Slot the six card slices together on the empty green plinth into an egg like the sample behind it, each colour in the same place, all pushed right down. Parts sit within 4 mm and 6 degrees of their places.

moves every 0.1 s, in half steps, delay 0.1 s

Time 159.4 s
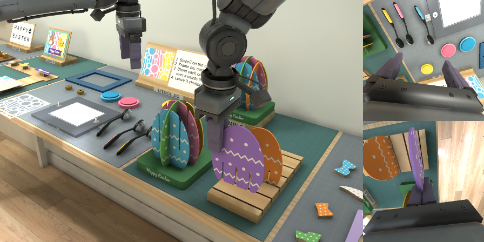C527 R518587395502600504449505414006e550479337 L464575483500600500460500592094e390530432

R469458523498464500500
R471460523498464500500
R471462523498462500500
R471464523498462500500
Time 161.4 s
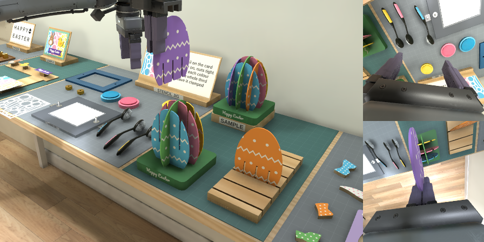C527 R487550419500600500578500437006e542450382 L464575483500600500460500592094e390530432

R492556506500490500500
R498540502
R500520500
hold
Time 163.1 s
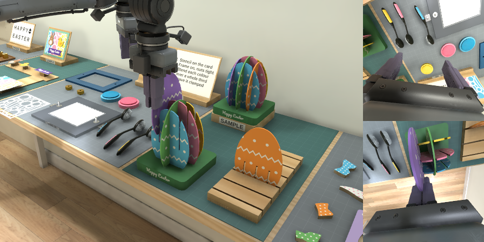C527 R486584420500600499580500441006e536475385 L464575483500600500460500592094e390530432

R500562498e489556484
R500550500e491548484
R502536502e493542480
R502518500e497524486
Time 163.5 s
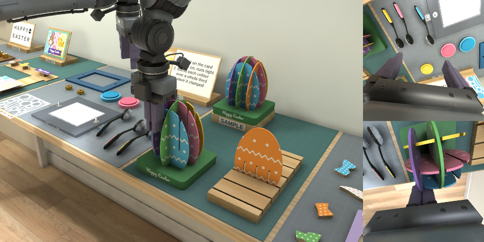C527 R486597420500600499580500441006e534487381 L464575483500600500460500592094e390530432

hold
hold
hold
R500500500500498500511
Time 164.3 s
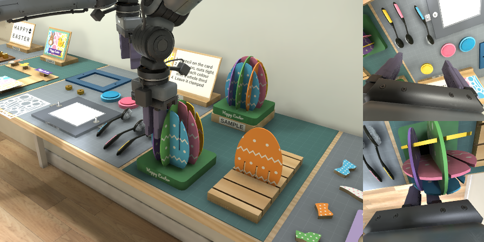C527 R486598420500600500581500441017e534487380 L464575483500600500460500592094e390530432

R500480500
R500458500
R500430500
R502410502500502500500
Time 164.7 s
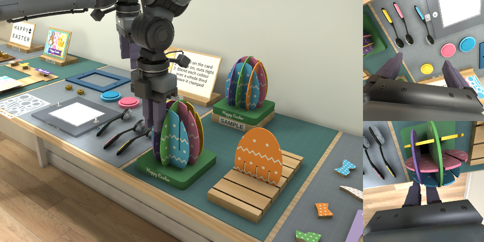C527 R486589420500600500581500441017e536482380 L464575483500600500460500592094e390530432

R508404500500506500500
R514412499498512500500
R524440497498522500500
R534470497498532500500
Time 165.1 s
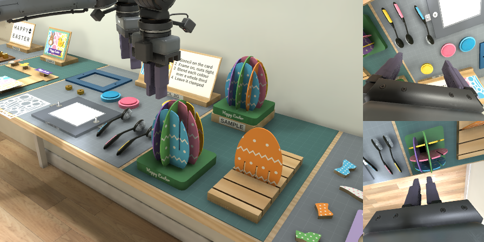C527 R489571419500600500575500434017e542472378 L464575483500600500460500592094e390530432

R538492496498536500500
R540502496498536500500
R540506496498536500500
R540506496498536500500
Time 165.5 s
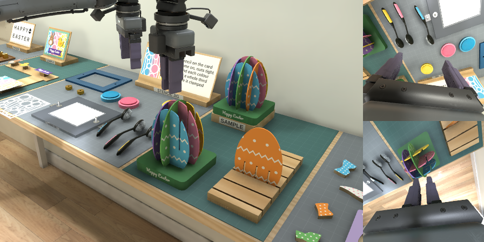C527 R498570419500600498553499415017e545472371 L464575483500600500460500592094e390530432

R538506496500536500500
R538506496500536498500
R538508496498534498500e509498480
R538508498498534500500e509498480
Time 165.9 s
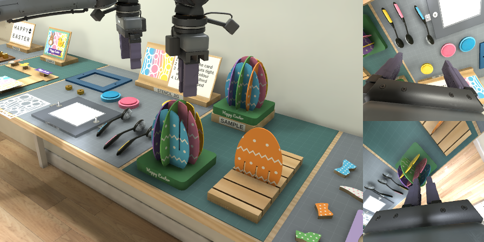C527 R506571417500600498528498404017e547472366 L464575483500600500460500592094e390530432

R540506498500536500500
R540506496500536500500
R538506496498534500500
R538506496498534500500
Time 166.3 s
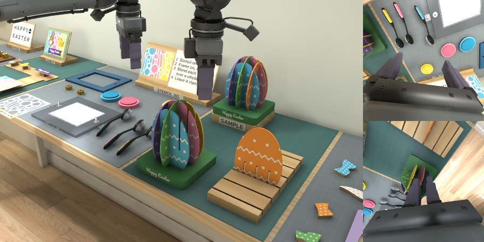C527 R515573417499600497501497400017e549473361 L464575483500600500460500592094e390530432

R540508496498536500500
R540508496498536500500
R538506498500536498500
R538506496500536498500
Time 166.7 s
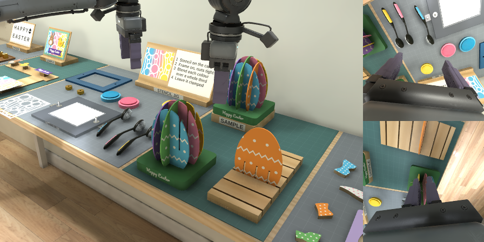C527 R524574416498600497473496404017e549475356 L464575483500600500460500592094e390530432

R538510496498534500500
R538514496498534500500
R534520495500532500500
R528524495500528500500
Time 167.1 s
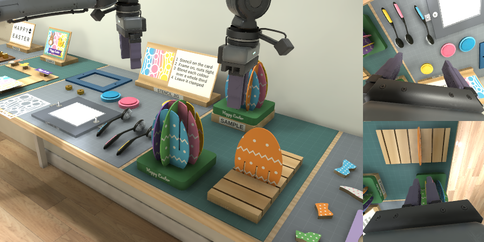C527 R533578415497600496449495414017e549477353 L464575483500600500460500592094e390530432

R520526499500518500500
R510526500500510498500
R504516498
hold
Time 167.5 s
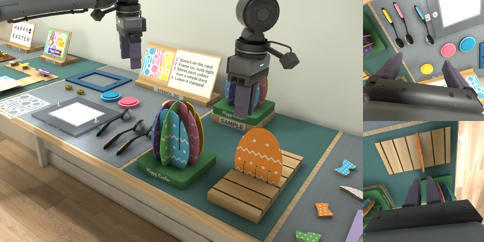C527 R535583414498600496441495420017e549480353 L464575483500600500460500592094e390530432

hold
hold
R500514500500500502500e498500506
R502530498
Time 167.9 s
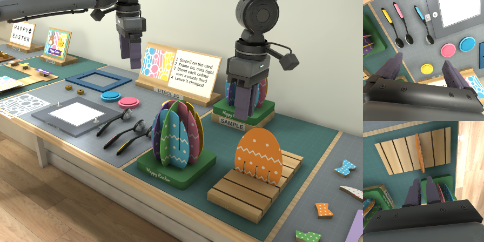C527 R536584414497600496441495420017e548480353 L464575483500600500460500592094e390530432

R500548498
R496560498
R496560496
R498554498
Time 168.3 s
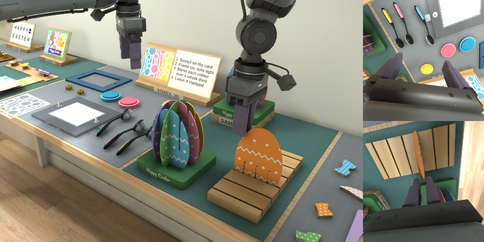C527 R535596414497600496441495420017e545486355 L464575483500600500460500592094e390530432

R500540500
R500526498
R500512498
R500504500
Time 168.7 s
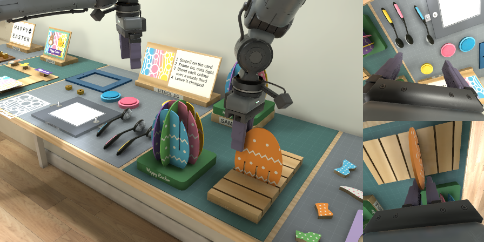C527 R535602413497600496441495420017e543490356 L464575483500600500460500592094e390530432

hold
R500500500500500500483
hold
hold
hold
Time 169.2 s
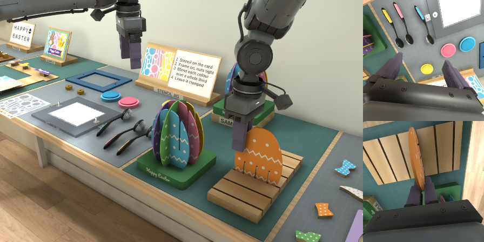C527 R535602413497600496441495420006e543490356 L464575483500600500460500592094e390530432

hold
hold
R500496500
R500482502
R502466502500498500500
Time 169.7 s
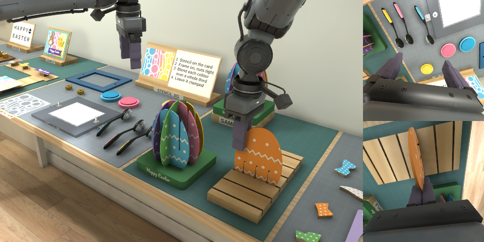C527 R535601414497600496441495420006e544489356 L464575483500600500460500592094e390530432

R500446500500494500500
R492432502500490500500
R482440501500478500500e518458497
R474456497500468500500
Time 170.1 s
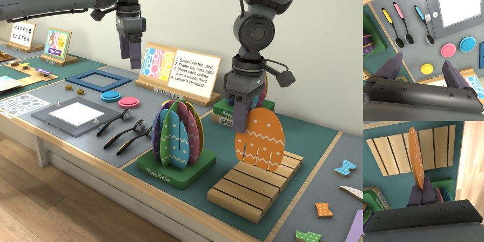C527 R533588414497600497449496414006e548482354 L464575483500600500460500592094e390530432

R468462497500464500500
R468466497500462500500
R470468499500462500500
R470468497500464502500
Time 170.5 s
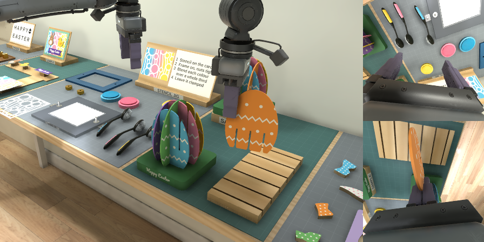C527 R526580413499600496476496403006e549476355 L464575483500600500460500592094e390530432

R470466497502464502500
R468466499502464500500
R468468499502464500500
R468468499500464500500
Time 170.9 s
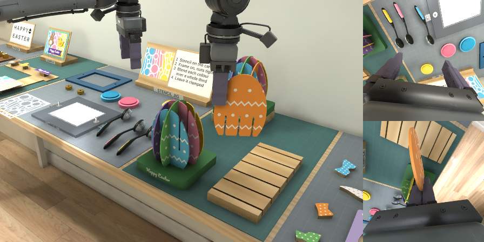C527 R519572413499600497504497400006e550472356 L464575483500600500460500592094e390530432

R470466497500464500500
R470466499502462500500
R470468497502462500500e501472514
R468468499500464500500e501458524
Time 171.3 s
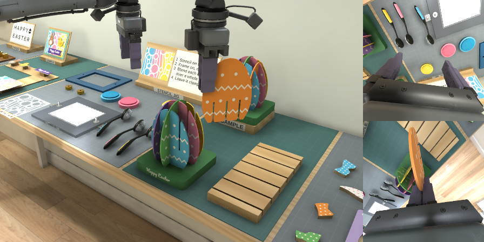C527 R512565412500600498532498405006e551466359 L464575483500600500460500592094e390530432

R468466499500464500500e499450528
R468466499500464502500e497456524
R470468497500464502500
R470468497502464500500
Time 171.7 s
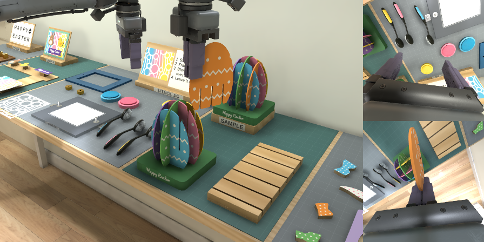C527 R505557412500600499558499418006e550457364 L464575483500600500460500592094e390530432

R468468497502464500500
R470472499502464500500
R474496499500470500500
R482522499500478500500
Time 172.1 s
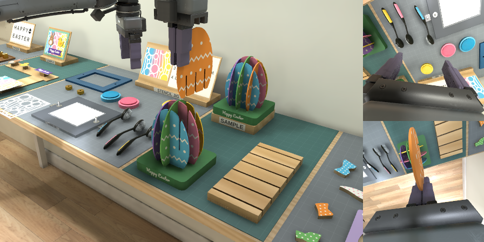C527 R499553411500600500577499436006e549454368 L464575483500600500460500592094e390530432

R490534500
R496532500500496500500
R500520500
hold
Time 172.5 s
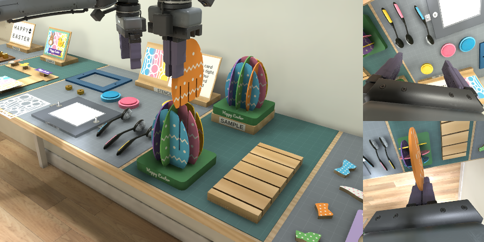C527 R497559411500600500581500441006e548458369 L464575483500600500460500592094e390530432

hold
hold
R500510498
R500520498500500502500
R500524498502498502500
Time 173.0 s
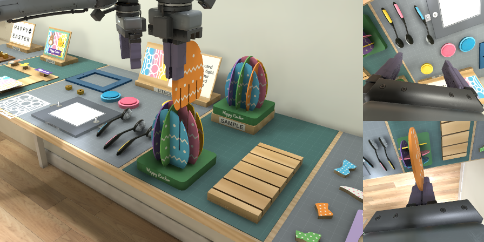C527 R498561411500600500581500441006e548460369 L464575483500600500460500592094e390530432

R502526500
R500534500500500500500
R500544500
R500560500
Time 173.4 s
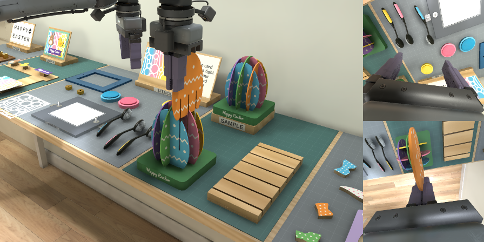C527 R498568411499600500581501441006e547465369 L464575483500600500460500592094e390530432

R502574498e490540506
R500576500e486544507
R500574500
R500570500
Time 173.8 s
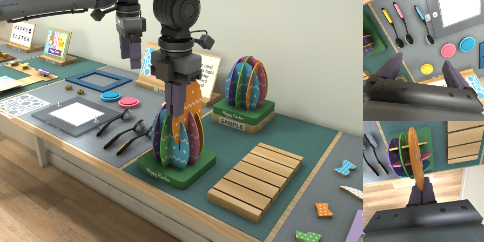C527 R498584411499600500581500441006e545476370 L464575483500600500460500592094e390530432

R500562500
R500548500
R500534500
R500518500
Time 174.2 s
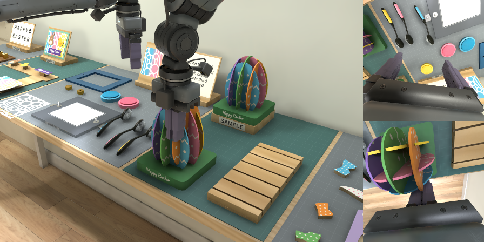C527 R498597411499600500581500441006e542483370 L464575483500600500460500592094e390530432

hold
R500502500
hold
R500502500500500500511
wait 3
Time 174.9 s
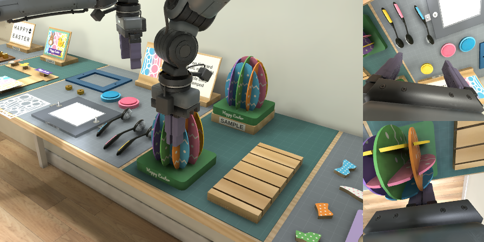C527 R498598411500600500581500441006e542484370 L464575483500600500460500592094e390530432

hold
hold
R500496500
R502478500
